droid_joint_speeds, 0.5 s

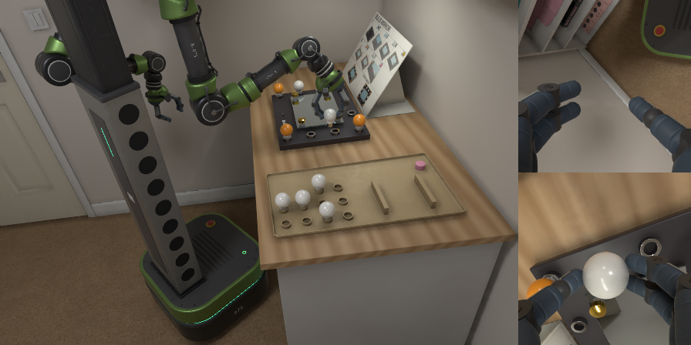R joints 19 -4 116 -22 -78 -148, 443 -392 924, -1 -1 -100, -60 80 0, 37, tips 0 -27 145, 12 28 147, -12 26 146. L joints -1 -51 132 0 -97 1, 164 220 842, 39 0 -92, -92 0 -39, 46, tips 0 32 145, 12 -31 147, -12 -30 147. Torso joints 692. Base. Camera -439 -1171 1594, 46 65 -61, 75 -65 -12

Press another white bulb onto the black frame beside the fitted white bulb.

[-0.54, 0.37, -0.43, 0.01, 0.08, -0.01, 0.83, 0.000, 0.000, 0.000, 0.000, 0.000, 0.000, 0.000, 0.000, 0.000, 0.00, 0.00, 0.00, 0.00, 0.00, 0.00, 0.64, 0.000, 0.000, 0.000, 0.000, 0.000, 0.000, 0.000, 0.000, 0.000, 0.000, 0.000, 0.000, 0.000]
